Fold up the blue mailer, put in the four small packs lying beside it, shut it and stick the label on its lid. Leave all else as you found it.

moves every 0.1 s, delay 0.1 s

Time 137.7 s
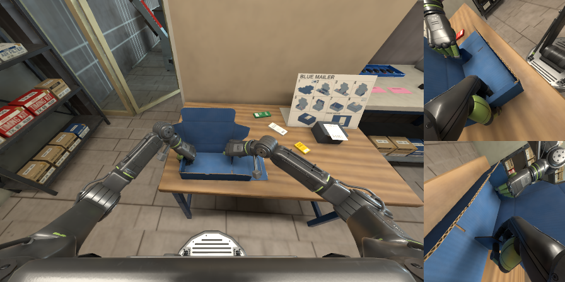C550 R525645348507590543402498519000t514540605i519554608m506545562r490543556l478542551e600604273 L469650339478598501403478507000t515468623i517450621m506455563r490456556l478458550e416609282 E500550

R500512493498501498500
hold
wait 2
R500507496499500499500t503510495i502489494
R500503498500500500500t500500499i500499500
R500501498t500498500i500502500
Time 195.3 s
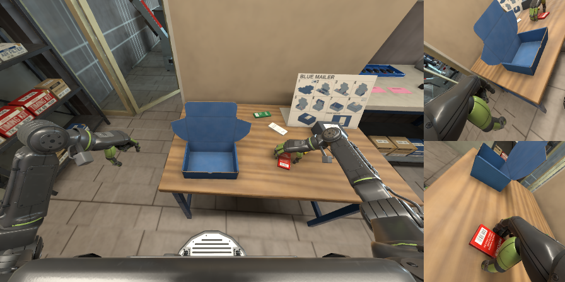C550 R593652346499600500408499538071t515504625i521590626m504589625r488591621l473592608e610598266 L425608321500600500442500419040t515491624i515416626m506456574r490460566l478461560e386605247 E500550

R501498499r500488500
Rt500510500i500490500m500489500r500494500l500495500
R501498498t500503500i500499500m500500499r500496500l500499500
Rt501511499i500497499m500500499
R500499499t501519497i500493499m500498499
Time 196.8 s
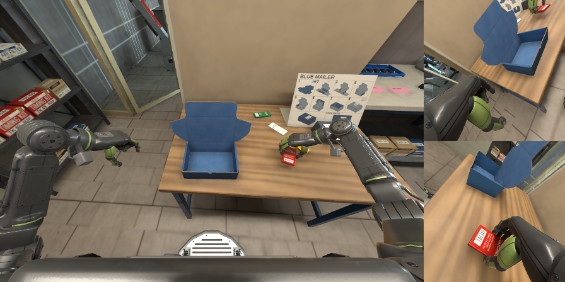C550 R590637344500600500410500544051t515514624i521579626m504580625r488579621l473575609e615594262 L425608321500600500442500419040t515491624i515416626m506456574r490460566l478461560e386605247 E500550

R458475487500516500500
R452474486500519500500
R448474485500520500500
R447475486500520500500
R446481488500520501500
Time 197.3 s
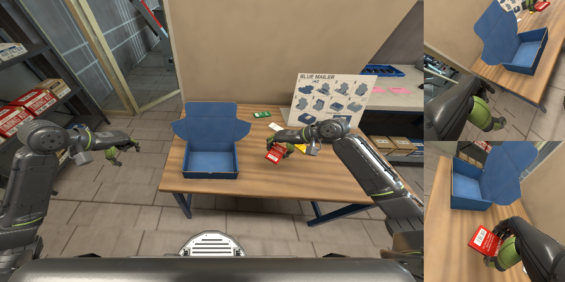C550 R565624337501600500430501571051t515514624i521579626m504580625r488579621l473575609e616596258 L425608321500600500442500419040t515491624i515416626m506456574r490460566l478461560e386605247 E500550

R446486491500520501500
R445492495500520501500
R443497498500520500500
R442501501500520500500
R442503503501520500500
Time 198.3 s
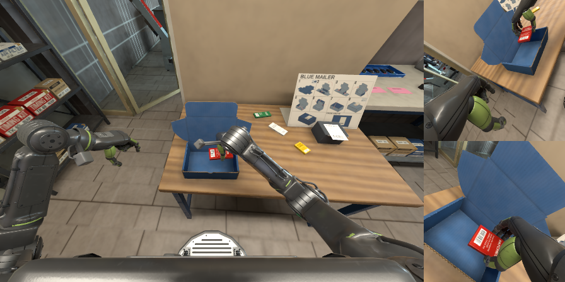C550 R507624337499600499493501600051t515514624i521579626m504580625r488579621l473575609e572613281 L425608321500600500442500419040t515491624i515416626m506456574r490460566l478461560e387605247 E500550

R481531504501507500500e485504498
R492539503500503500500e495509490
R499541504e501509488
R502536503e503507489
R502528502
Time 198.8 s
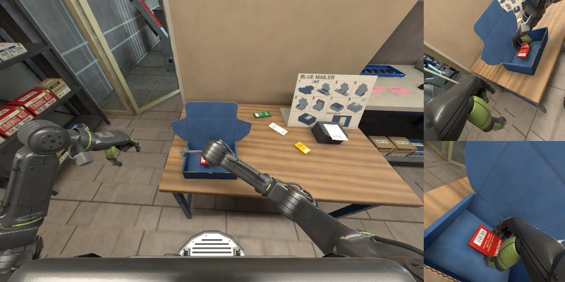C550 R499645340500600499503501600051t515514624i521579626m504580625r488579621l473575609e564616280 L425608321500600500442500419040t515491624i515416626m506456574r490460566l478461560e387605247 E500550

R501520502
R501515501 L501499499
R501509500
hold
hold
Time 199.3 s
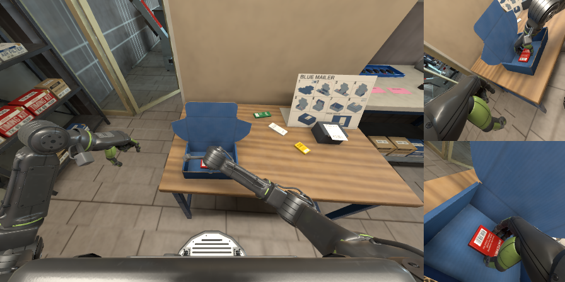C550 R499651341500600500503500600051t515513624i521579625m504579625r488579621l473575609e564617278 L425608321500600500442500419040t515491624i515416626m506456574r490460566l478461560e387605247 E500550

hold
R501500499t500512499i500494500m500497500r500498500
R502499499t500501500i500499500m500499500r500499500
Rt500498500i500502500m500502500r500502500l500502500
R501498499t500496500i500504500m500504500r500504500l500505500
R501491498t500492500i500510500m500510500r500510500l500511500
R501481497t500492500i500510500m500509500l500514499
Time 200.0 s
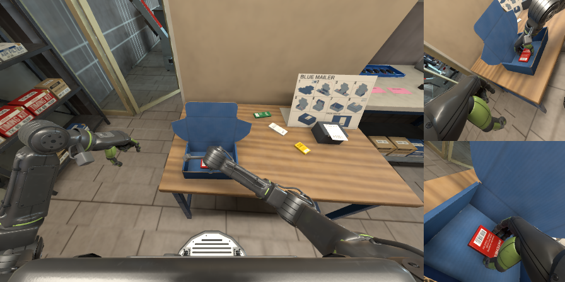C550 R499651341500600500503500600056t515511624i521581626m504581625r488581621l473577609e564617278 L425608321500600500442500419040t515491624i515416626m506456574r490460566l478461560e387605247 E500550

R501467495t500495500i500506500m500506500
R500456493
R500450491i500499500e494488517
R500450487t500501500e493488517
R500456476500501500500e496488516
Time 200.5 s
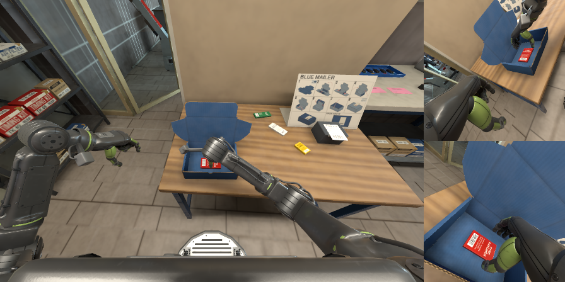C550 R499630338500600500503500600071t515504625i521590626m504590626r488589621l472591608e562613284 L425608321500600500442500419040t515491624i515416626m506456574r490460566l478461560e387605247 E500550

R503465468e505483517
R525482483500506499500e528478517
R547496504499512500500e542482507
R558503515499514500500e543491495
R558504516500514500500e538496488
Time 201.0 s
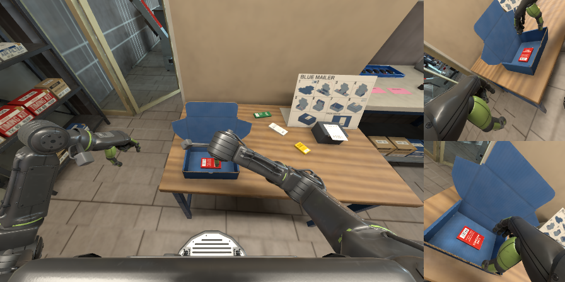C550 R512619332500600500515500599070t515504625i521589626m504590626r488590621l472591608e577605288 L425608321500600500442500419040t515491624i515416626m506456574r490460566l478461560e387605247 E500550

R557504515500514500500
R556503515500514500500
R557503516500514500500
R557504516500514500500
R558504515500514499500e528490486
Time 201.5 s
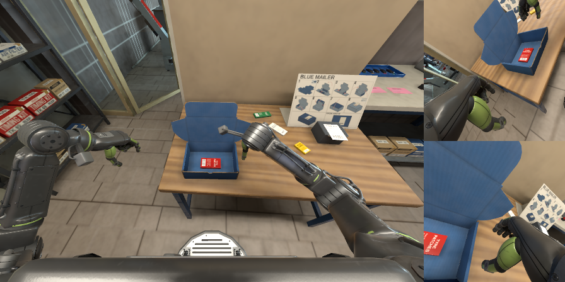C550 R539622340499600500537500593070t515504625i521589626m504590626r488590621l472591608e592604281 L425608321500600500442500419040t515491624i515416626m506456574r490460566l478461560e387605247 E500550

R558504515500514499500
R557503515500514500500
R557503515501514500500
R556503515501514500500
R557503516501514499500
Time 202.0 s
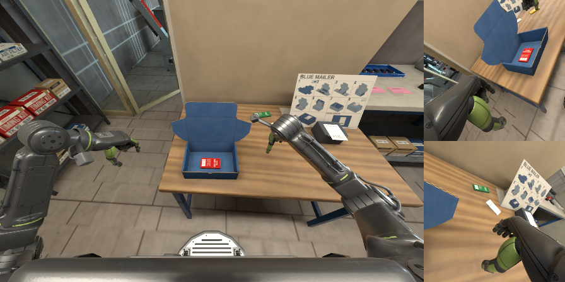C550 R573624349499600500562500578070t515504625i521589626m504590626r488590621l472591608e606598272 L425608321500600500442500419040t515491624i515416626m506456574r490460566l478461560e387605247 E500550

R557503516500514499500e512489497
R556503515500514500500e510489499
R556503515501514500500e506491501
R556503515501514499500e502494504
R556503515501514499500e497496509
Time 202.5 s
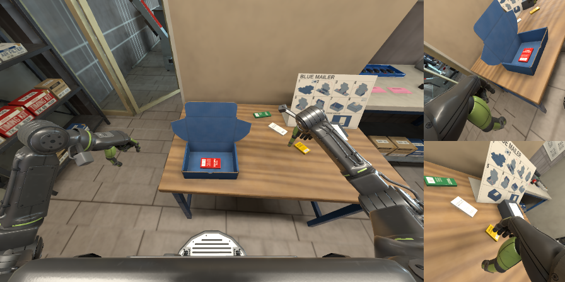C550 R604627358499600500581501559070t515504625i521589626m504590626r488590621l472591608e610593272 L425608321500600500442500419040t515491624i515416626m506456574r490460566l478461560e386605247 E500550

R552503514501513499500
R531501508500508499500
R510499503
hold
hold
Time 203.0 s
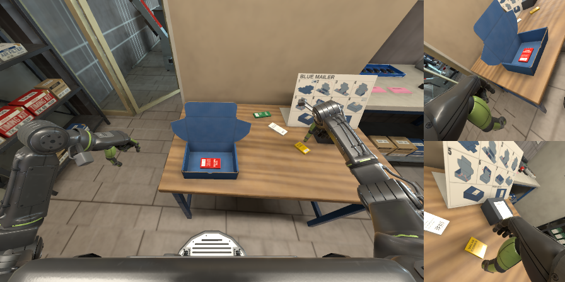C550 R621628363500600499589501546070t515504625i521589626m504590626r488590621l472591608e609591275 L425608321500600500442500419040t515491624i515416626m506456574r490460566l478461560e386605247 E500550

R499499498501500500500
hold
R500509500
R501527502500498500500
R501537503
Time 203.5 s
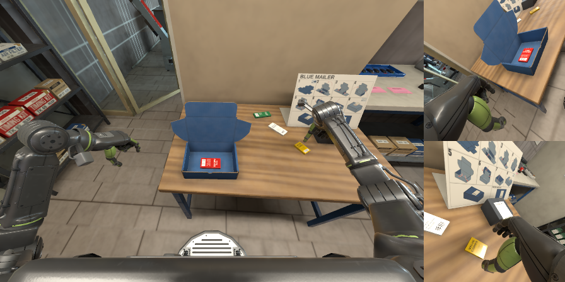C550 R621631363500600500589500546070t515504625i521589626m504590626r488590621l472591608e608593275 L425608321500600500442500419040t515491624i515416626m506456574r490460566l478461560e386605247 E500550

R501534502500498500500
R501528501
R501524500
R501520500
R501516500
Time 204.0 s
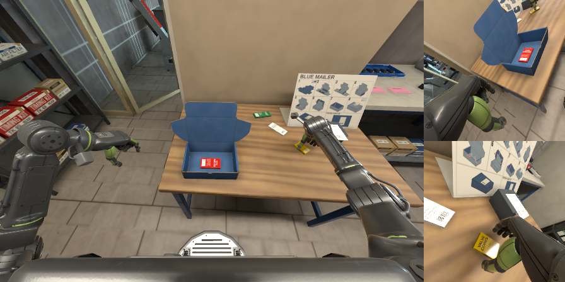C550 R622649365499600500587501549070t515504625i521589626m504590626r488590621l472591608e604598275 L425608321500600500442500419040t515491624i515416626m506456574r490460566l478461560e386605247 E500550

R501511500
R501504499
hold
R500500499
hold
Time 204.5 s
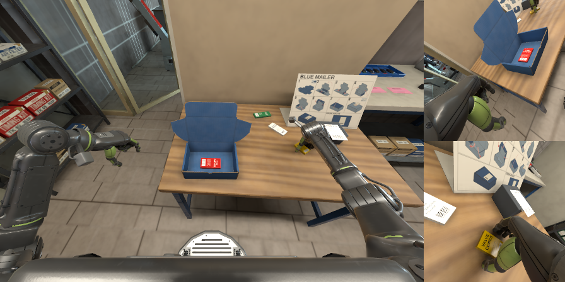C550 R623652365500600500587500549070t515504625i521589626m504589625r488590621l472591608e603599275 L425608321500600500442500419040t515491624i515416626m506456574r490460566l478461560e387605247 E500550

Rt500511500i500490500m500488500r500488500l500485501
R500498499
R500497499t500511500i500490500m500488500r500488500l500487500
Rt500510500i500489500m500488500r500489500
Rt500509500i500495500m500495500r500495500l500495500
Rt500504500i500494500m500495500r500495500
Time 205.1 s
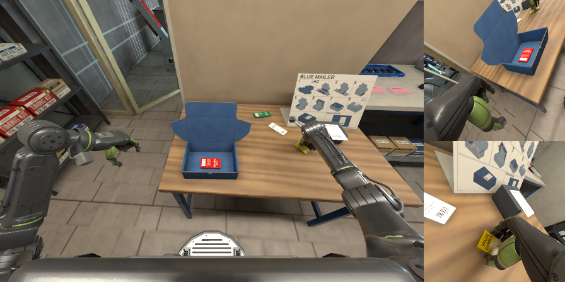C550 R623652365500600500587500549042t515517625i521575626m504574626r487574622l472575609e603598275 L425608321500600500442500419040t515491624i515416626m506456574r490460566l478461560e386605247 E500550

Rt500503499i500497499m500499499r500499500l500495500
Rt500511498i500493499m500496499
Rt501520496i500490498m500495499r500498499
Rt501521496m500495499
Rt501522495i500488497m500493498r500497499l500498500
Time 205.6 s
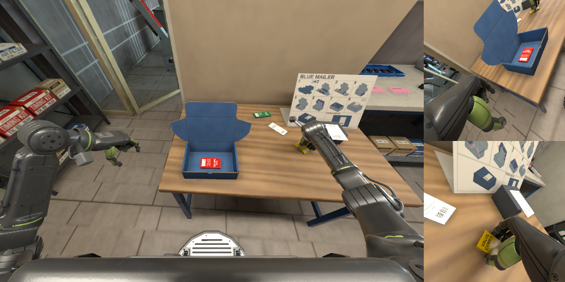C550 R623652365500600500587500549040t516518624i521573626m504573626r487573621l472570609e603598275 L425608321500600500442500419040t515491624i515416626m506456574r490460566l478461560e386605247 E500550

Rm500492498
hold
hold
R499492499
R497479498
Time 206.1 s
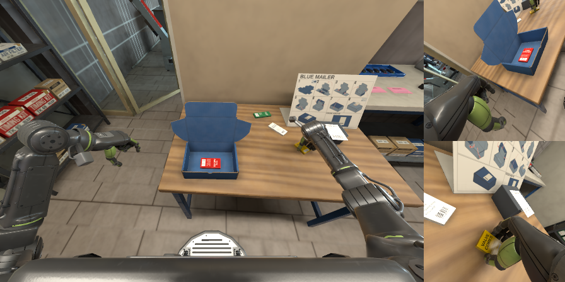C550 R622651365500600500587500549040t516518624i521573625m504573625r487573621l472568609e603598275 L425608321500600500442500419040t515491624i515416626m506456574r490460566l478461560e386605247 E500550

R494469496500499500500e510491497
R490466494500498500500
R479470489500495500500
R465477483500492500500t499521495
R455482478500489500500
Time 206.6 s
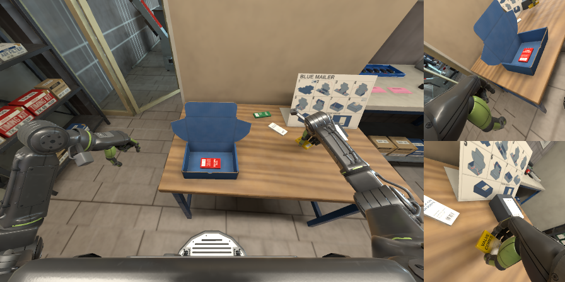C550 R613636360500600501584499555040t516518624i521573625m504573625r487573621l472568609e609596271 L425608321500600500442500419040t515491624i515416626m506456574r490460566l478461560e386605247 E500550

R448483476499487500500
R445483474499486501500e504502492
R444483474499485501500
R444483474499485501500
R444483473499486501500
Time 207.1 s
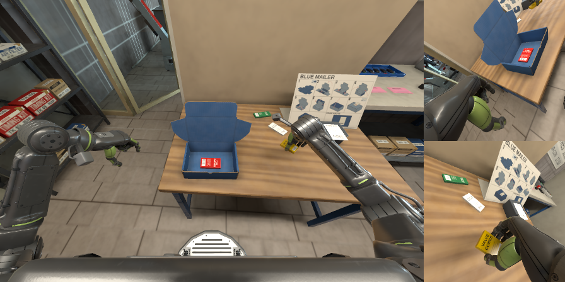C550 R584626347500600500567500574040t515518624i521572625m504573625r487573621l472568609e610598267 L425608321500600500442500419040t515491624i515416626m506456574r490460566l478461560e386605247 E500550

R444484474499486500500
R444484476500486500500
R442487480500486501500e480507517
R441492485499485501500e475507521
R441496491499485500500e469509524
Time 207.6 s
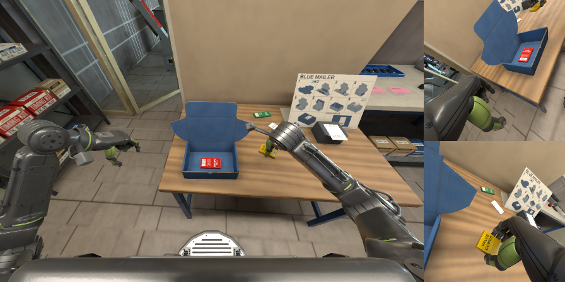C550 R553620336500600500545500589040t515518624i521572625m504573625r487573621l472568609e601602274 L425608321500600500442500419040t515491624i515416626m506456574r490460566l478461560e387605247 E500550

R440500496500486500500e464509524
R439504500500486501500e461508522
R438506503500486501500e460506521
R438507503500486500500e459504520
R438506504500486500500e459501518
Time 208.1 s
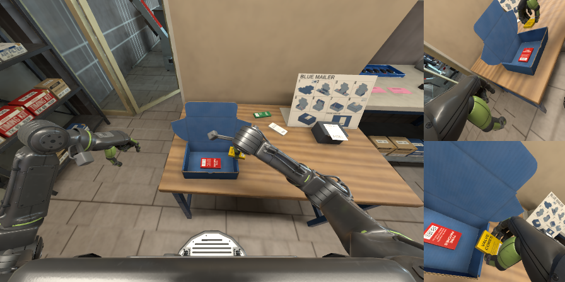C550 R520622336501600500520500598040t515518624i521572625m504573625r487573621l472568609e580606286 L425608321500600500442500419040t515491624i515416626m506456574r490460566l478461560e387605247 E500550

R445510504500487501500
R456516504500489501500
R471526503500493501500
R487537504501497501500
R497541504501499501500
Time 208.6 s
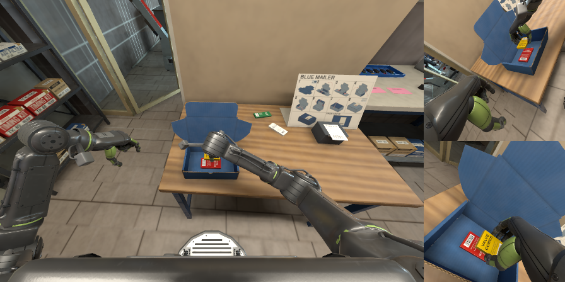C550 R499632339501600499504501600040t515518624i521572625m504573625r487573621l472568609e568607289 L425608321500600500442500419040t515491624i515416626m506456574r490460566l478461560e387605247 E500550

R502535503
R503527502e504505494
R502520502
R502513501
R501506499
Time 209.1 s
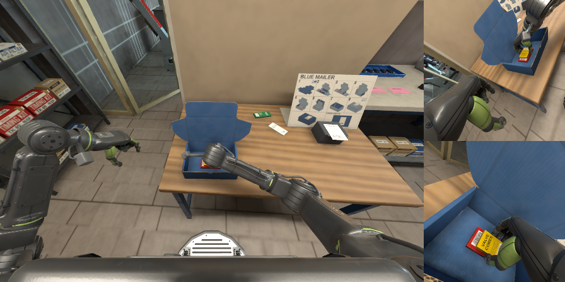C550 R499648341500600500503500600040t515518624i521572625m504572625r487573621l472568609e568612284 L425608321500600500442500419040t515491624i515416626m506456574r490460566l478461560e387605247 E500550

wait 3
R501500499t500511498i500494499m501496499r500499500
R501499499t500501500i500500501m500500501r500500501
Rt500498500i500502500m500502500r500502500l500502500
R501498499t500496500i500504500m500504500r500504500l500505500
R502492498t500492500i500510500m500511500r500510500l500515500
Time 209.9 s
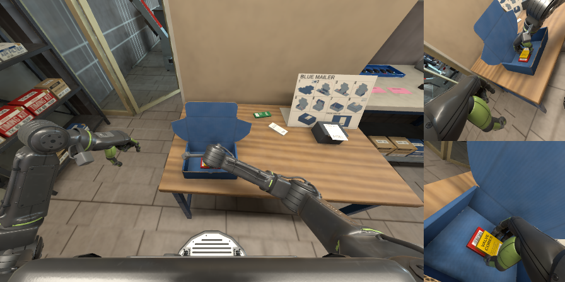C550 R499648341500600500503500600045t515515624i521575625m504574626r487574621l472570609e568612284 L425608321500600500442500419040t515491624i515416626m506456574r490460566l478461560e387605247 E500550

R501483497i500509500m500510500l500516500
R501470496t500497500i500506500m500506500l500511500
R500460494
R500455491t500502500
R500454486e496485515
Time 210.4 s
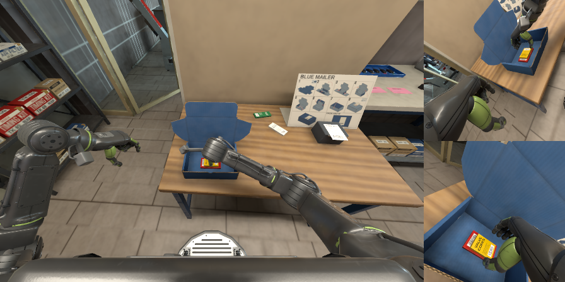C550 R499632338500600500503500600058t515510624i521583626m504583626r487583622l472585609e567608288 L425608321500600500442500419040t515491624i515416626m506456574r490460566l478461560e387605247 E500550

R500459476e501480519
R505468468500499500500e509477518
R526479475499494500500e532483506
R549487487499489500500e555488490
R560491494499487500500e567488478
